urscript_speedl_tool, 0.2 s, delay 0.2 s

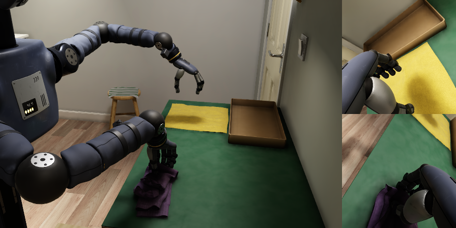R -39 542 836, -1 100 -6, 26 6 96, 11, tips 15 37 122, 21 62 124, 4 64 124, -12 62 122, -28 64 109. L 74 417 1239, 0 100 0, -99 0 10, 67, tips 15 -6 124, 21 -87 125, 4 -87 125, -13 -88 121, -28 -90 109. Base. Camera 1360, 0 39 92, 100 -1 0

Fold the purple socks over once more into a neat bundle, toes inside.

speedl(in_tool([0.001, -0.011, -0.001, 0.00, 0.00, 0.00]), a=5) # right
rq_move(255) # right
set_thumb([0.000, 0.000, 0.000]) # right
set_index([0.001, -0.010, -0.004]) # right
set_middle([0.000, -0.008, 0.001]) # right
set_ring([0.000, -0.008, -0.005]) # right
set_little([-0.001, -0.009, 0.000]) # right
speedl(in_tool([0.000, 0.000, 0.000, 0.00, 0.00, 0.00]), a=5) # left
rq_move(79) # left
set_thumb([0.000, 0.000, 0.000]) # left
set_index([0.000, 0.000, 0.000]) # left
set_middle([0.000, 0.000, 0.000]) # left
set_ring([0.000, 0.000, 0.000]) # left
set_little([0.000, 0.000, 0.000]) # left
set_base([0.000, 0.000, 0.00])
